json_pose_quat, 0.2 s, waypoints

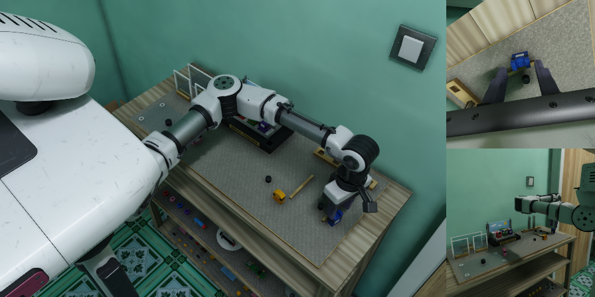R 644 -319 76, -1 0 -100, -97 24 1, 44. Base. Camera 65 -507 946, 45 48 -75, 70 -72 -4
{"arm": {"position": [0.644, -0.319, 0.076], "rotation": [0.002, 0.617, -0.787, -0.002], "gripper": 0.044}, "base": [0.000, 0.000, 0.000]}

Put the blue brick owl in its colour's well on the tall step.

{"arm": {"position": [0.644, -0.319, 0.066], "rotation": [-0.001, 0.619, -0.786, -0.003]}}
